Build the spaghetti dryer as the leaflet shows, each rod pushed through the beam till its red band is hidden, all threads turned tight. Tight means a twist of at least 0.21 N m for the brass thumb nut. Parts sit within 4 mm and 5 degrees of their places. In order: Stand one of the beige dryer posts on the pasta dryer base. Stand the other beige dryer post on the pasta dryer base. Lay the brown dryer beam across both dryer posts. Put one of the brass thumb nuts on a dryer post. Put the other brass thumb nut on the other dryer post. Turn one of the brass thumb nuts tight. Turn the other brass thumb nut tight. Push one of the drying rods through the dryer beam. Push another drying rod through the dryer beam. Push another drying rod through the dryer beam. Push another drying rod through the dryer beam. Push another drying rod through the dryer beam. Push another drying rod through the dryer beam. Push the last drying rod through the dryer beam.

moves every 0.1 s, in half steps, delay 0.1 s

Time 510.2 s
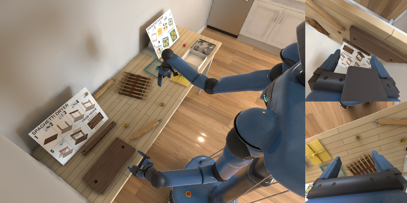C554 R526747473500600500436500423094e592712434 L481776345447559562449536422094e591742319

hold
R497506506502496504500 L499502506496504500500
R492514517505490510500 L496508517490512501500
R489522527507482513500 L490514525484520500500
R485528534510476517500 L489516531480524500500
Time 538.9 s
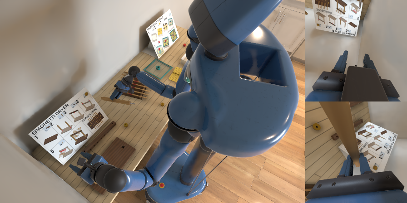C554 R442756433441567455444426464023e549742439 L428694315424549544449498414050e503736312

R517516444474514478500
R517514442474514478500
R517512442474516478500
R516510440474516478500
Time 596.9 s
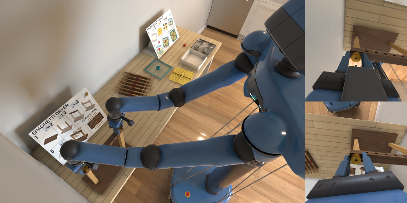C554 R459740375500600500503500400039e536692396 L424740321500600500528500596038e503689317

R502500500500390500500 L500500500500390498500
R500498498500390500500 L500498500500390500500
R500500500500392500500 L502498500500392500500
R500500500500392500500 L502500500500392500500
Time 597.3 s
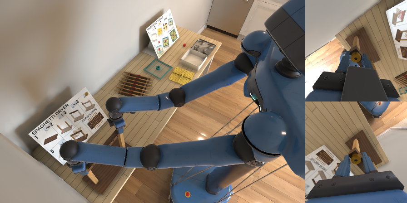C554 R459740375500600500569500428039e535692396 L424740321500600500456500590038e503689317

R502500500502392500500 L500500500500390500500
R502498500502390500500 L500500500500390500500
R500498500500390500500 L502498500500392500500
R500498500500392500500 L502498500500392500500
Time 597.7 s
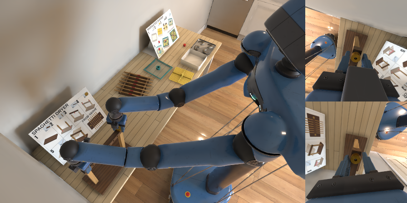C554 R459740375500600500600500503039e535692396 L424740320500600500404500528038e503689317

R500500500500390500500 L500498500500390500500
R502500500500390500500 L500500500500390500500
R502498502500392500500 L500500500500392500500
R500500500500392500500 L500500500500392500500
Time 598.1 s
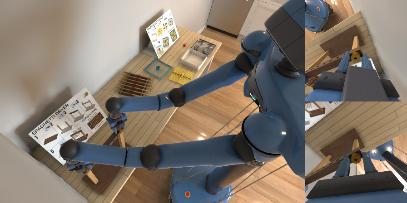C554 R459740375500600500557500582039e536692396 L424740320500600500421500439038e503689317

R500500500500398500500 L500498500500398500500
R500498500500436500500 L502498500500438500500
L502498500500478500500
hold
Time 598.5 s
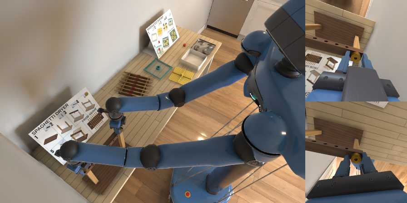C554 R459740375500600500511500599039e535691396 L424740320500600500459500409038e503689317

R502500500500500500461 L500500500500500500461
hold
hold
hold
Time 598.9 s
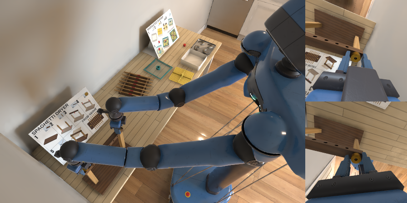C554 R459740375500600500511500599027e535692396 L424740320500600500459501409027e503689317

hold
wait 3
R500498500500548500504 L502498500500546500504
R500498500500594500500 L502498500500594502500
R500500500500608500500 L500498500500608502500
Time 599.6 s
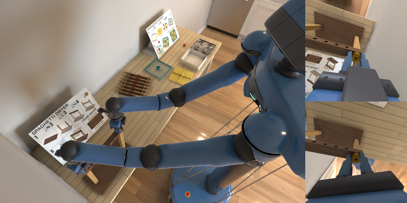C554 R459740375500600500536500593026e535691396 L424740320500600500438500421026e503689317

R502500500500608500500 L500498500500608500500
R502500500500608500500 L500498500500610500500
R502500500500608500500 L502498500500610500500
R502500500500610500500 L502498500500608500500
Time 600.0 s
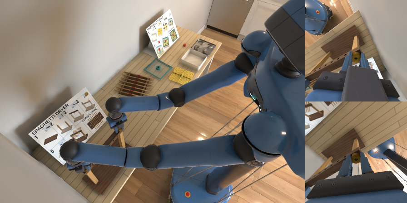C554 R459740375500600500596500527027e535692396 L424740320500600501400500504025e503689317

R502500500500610500500 L500498500500608500500
R502500500500610500500 L500498500500610500500
R502500500500610500500 L502498500500610502500
R502500500500608500500 L502498500500610502500
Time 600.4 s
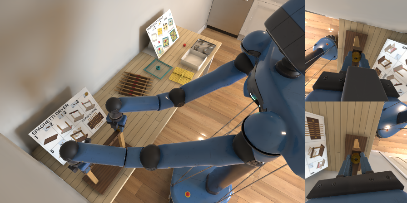C554 R459740375500600500590500455027e536692396 L424740320500600501428500569025e503689317

R502500500500608500500 L500498500500608500500
R502500500500610500500 L500498500500608500500
R500500502500610500500 L500498500500610502500
R500500502500610500500 L502498502500610502500
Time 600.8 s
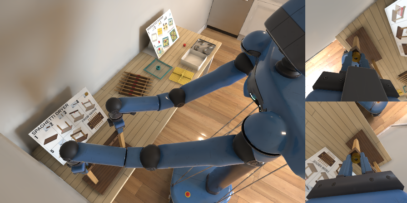C554 R459740375500600501527501404027e535692396 L424740320501600500503500600025e503689317

R502500500500610500500 L500498502500610502500
R502500500500608500500 L500498500500610500500
R502500500500608500500 L500498500500610500500
R502500500500610500500 L500498500500608502500
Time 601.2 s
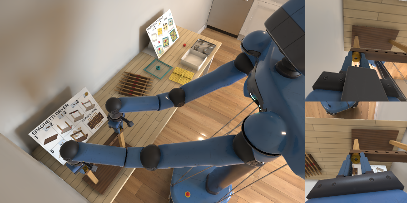C554 R459740375500600500438500421027e535692396 L424740320500600500583500556025e503689317

R502500500500610500500 L500498500500608502500
R502500500500608500500 L500498500500610500500
R500500500500608500500 L500498500500610500500
R500500500500610500500 L502498500500610500500
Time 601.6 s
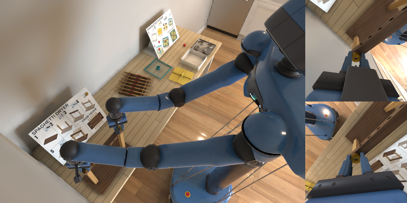C554 R459740375500600500402500482027e535691396 L424740320500600500599500486025e503689317

R502500500500610500500 L502498500500610500500
R502500500500610500500 L502498500500608500500
R502500500500602500512 L502498500500602500514
R502500500500562500500 L502498500500562500500
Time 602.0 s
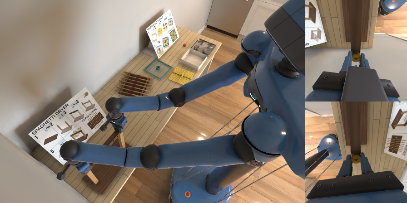C554 R459740375500600500421500561027e535691396 L424740320500600500557500418025e503689317

R502500500500522500500 L500498500500522500500
hold
hold
L502500500
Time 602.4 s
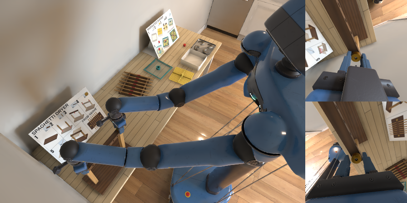C554 R459740375500600500434500575039e535692396 L424740320500600500540500409039e503689317

R500498500500492500500 L502500500500492500500
R500498500500454500500 L502500500500452500500
R500498500500412500500 L500500500500412500500
R500498500500394500500 L500500500500394500500
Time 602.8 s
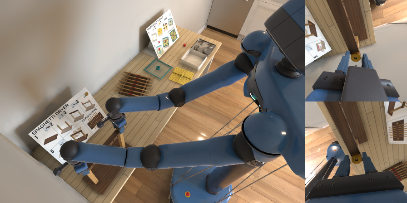C554 R459740375500600500417500556039e535691396 L424740320500600500562500422039e503689317

R502498500500390500500 L502498502500392500500
R502500500500390500500 L502498502500390500500
R500500500500392500500 L500500500500390500500
R500500502500392500500 L500500500500392500500
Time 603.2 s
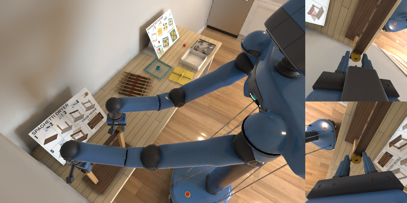C554 R459740375500600500403500476039e536692396 L424740321500600500600500493039e503689317

R500500502500390500500 L502498500500392500500
R502500500500390498500 L502498500500390500500
R502498500500392498500 L500500500500390500500
R502498500500392500500 L500500500500392500500
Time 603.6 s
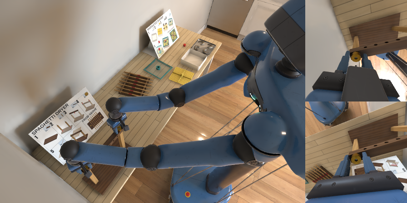C554 R459740375500600500462500408039e535691396 L424740320500600500564500577039e503689317

R500498500500392500500 L502498500502392500500
R500500500500390500500 L502498500502390500500
R500500500500390500500 L500500500500390500500
R502500500500390500500 L500500500500392500500
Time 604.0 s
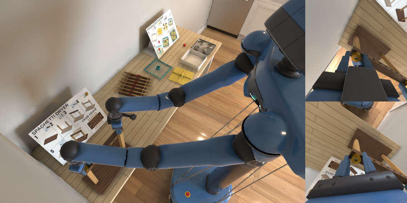C554 R459740375500600500543500410039e535691396 L424740320500600500486500599039e503689317

R502498500500392500500 L500498500500392500500
R500498500500392500500 L502498500500390498500
R500500500500390500500 L502500500500390500500
R500500500500390500500 L500500500500392500500
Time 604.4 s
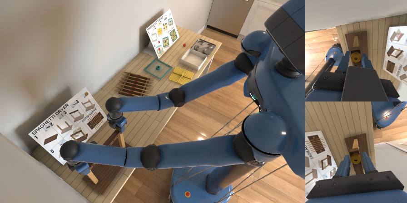C554 R459740375500600500592500462039e535691396 L424740320500600500423500564039e503689317

R502498500500392500500 L500498500500392500500
R502498500500392500500 L500498500500390500500
R500500500500390500500 L502500500500390500500
R500500500500390500500 L500498500500392500500
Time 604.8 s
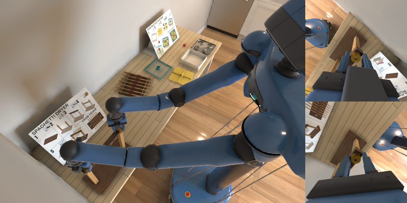C554 R459740375500600500590500543039e535691396 L424740320500600500401500486039e503689317

R500498500500390500500 L500498500500392500500
R502498500500392500500 L500498500500390500500
R502498500500398500500 L502500500500398500500
R500500500500438500500 L502500500500438500500
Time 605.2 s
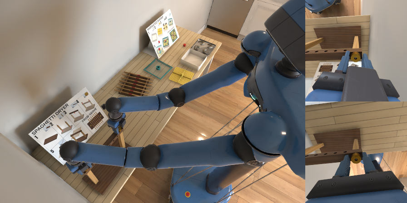C554 R459740375500600500529500596039e535691396 L424740320500600500443501418039e503689317

R500500500500480500500 L500500502500478500500
hold
R500498500500500500494 L500498500500500500494
hold
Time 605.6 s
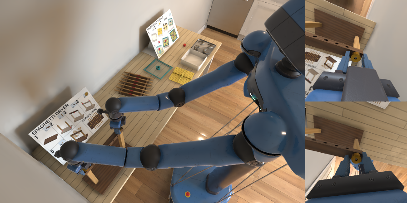C554 R459740375500600500511500599039e535691396 L424740321500600500460501409039e503689317

hold
R502500500
R502500500500500502494 L502498500500502500494
hold
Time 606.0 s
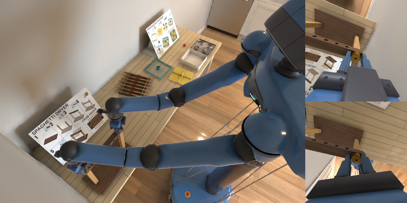C554 R459740375500600500511500599027e536692396 L424740320500600501459501409028e503689317

R500500500500500500494 L502500500500500500494
L500500500
hold
hold
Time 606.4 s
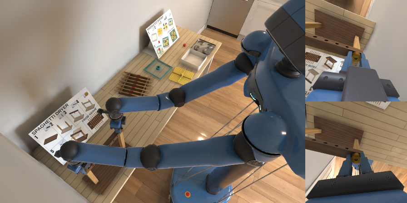C554 R459740375500600500511500599027e535691396 L424740320501600500459501409026e503688317

R502500500500544500500 L500500500500544500494
R502500500500588500500 L500500500500588502500
R500500500500604500500 L500500500500604502500
R500498500500604500500 L500500500500604502500
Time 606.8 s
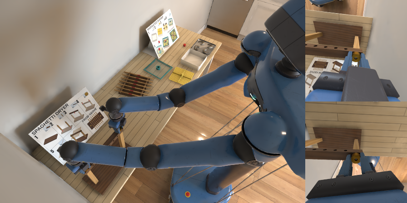C554 R459740375500600501560500580026e535692396 L424740320500600500418501442025e503689317

R500498500500604500500 L500500500500604500500
R500498500500604500500 L500500500500604500500
R502498500500604500500 L500500500500604502500
R502498500500604500500 L500500500500604502500
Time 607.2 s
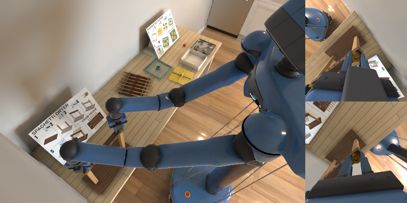C554 R459740375500600500599500513026e535692396 L424740320500600500402500518025e503689317

R502498500500604500500 L500500500500606500500
R500498500500604500500 L500500500500604500500
R500498500500606500500 L502500500500604500500
R502498500500606500500 L502500500502604500500
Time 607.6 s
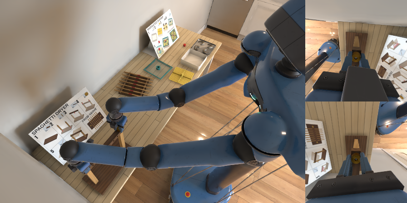C554 R459740375500600500584500446026e535691396 L424740320500600500436500577025e503689317

R502498500500604500500 L500500500502604500500
R502498500500604500500 L502500500500604500500
R500498500500604500500 L502500502500604500500
R500498500500604500500 L502500500500606500500
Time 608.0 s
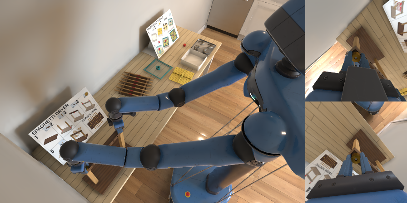C554 R459740375500600500510500400026e535691396 L424740320500600500521500598025e503689317

R502498500500604502500 L502498500500606500500
R502498500500604502500 L500498500500604500500
R502498500500604500500 L500498500500604500500
R500498500500606500500 L502498500500604500500
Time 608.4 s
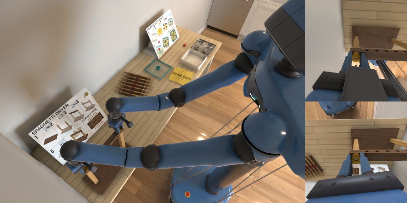C554 R459740375500600500444500417025e535692396 L424740321500600500579500561025e503689317

R502498500500606500500 L502498500500606500500
R502498498500598500494 L500498500500600500500
R500498500500560500500 L500498500500562500500
R500498500500522500494 L502498500500524500500
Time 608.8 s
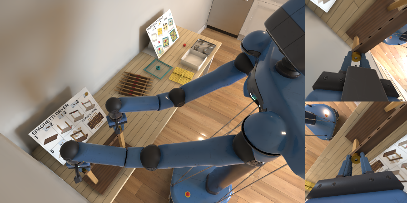C554 R459740375500600500403500476028e535691396 L424740320500600500600500494027e503689317

hold
L502498500500502500504
L502498500500500500500
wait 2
R500498500500532502500
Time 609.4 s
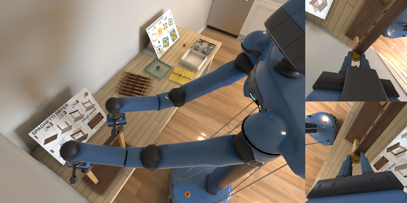C554 R459740375500600500402500480027e535691396 L424740320500600500599500489027e503689317

R500498500500560502500
R502500500500544500500
R502500500500516500504
hold
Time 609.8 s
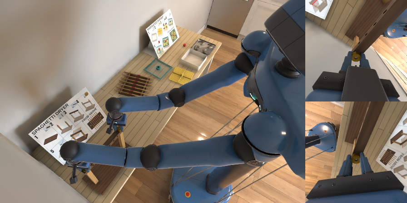C554 R459740375500600500400500509025e535692396 L424740320500600500599500489027e503689317

R500500500500500500504
hold
hold
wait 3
R502500500500530500500
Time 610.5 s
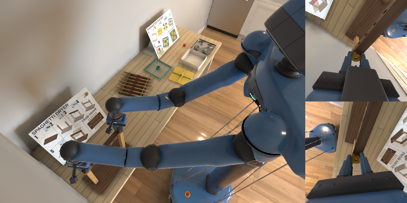C554 R459740375500600500400500509025e535691396 L424740320500600500599500489027e503689317

R502500500500556500500
R500500500500542500500
R500498500500516500504
hold
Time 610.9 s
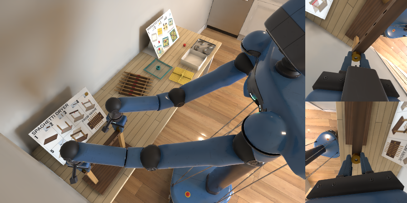C554 R459740375500600500406500534027e535691396 L424740320500600500599500489027e503689317

hold
hold
hold
R502498500500502502517 L502498500500500500517
hold
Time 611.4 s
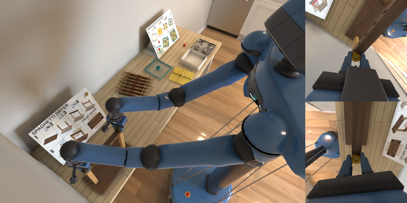C554 R459740375500600500406500535041e536692396 L424740320500600500599500489027e503689317

hold
hold
L500500502
R500500500
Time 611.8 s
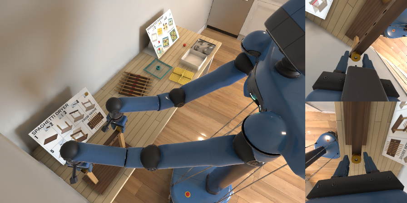C554 R459740375500600500406499535044e536692396 L424740320500600500599500489044e503689317

R500488502 L500486502
R500464502 L500464502
R496446520497502506500 L500456522508496503500
R493444553496506518500 L503462554519488506500
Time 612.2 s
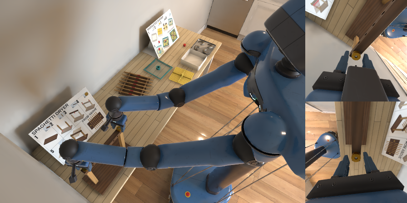C554 R459735375499600500406499535044e535692397 L423735321500600501599500489044e503689318

R496454581495508527500 L506478578525484506500
R505464596493510531500 L509492590527482505500
R514468599495512533500 L511500589529482505500
R521466596497514532500 L512504585530484503500
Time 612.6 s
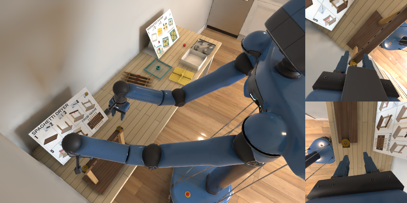C554 R459725393478597496411481542044e543707408 L425731338494598519600506502044e506695321

R527458592497516532500 L516500579532484503500
R531452587499518530500 L521498576532484501500
R532448585499518528500 L525494572532484501500
R532444585499520528500 L525490570532484501500
